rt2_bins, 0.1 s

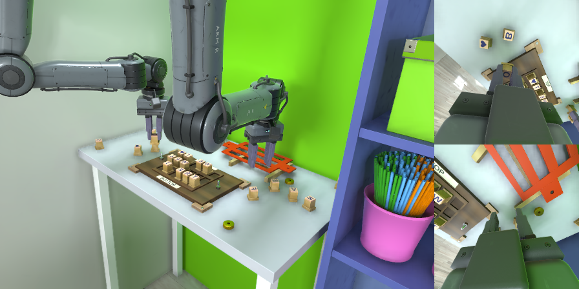R 419 -145 68, 4 6 -100, 85 -53 0, 40. L 310 182 86, 0 0 -100, 69 -73 0, 19. Base. Camera -340 -587 495, 72 57 -40, 63 -77 4

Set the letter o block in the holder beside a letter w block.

0 137 114 128 131 127 114 147 127 115 128 128 128 142 255 128 128 128
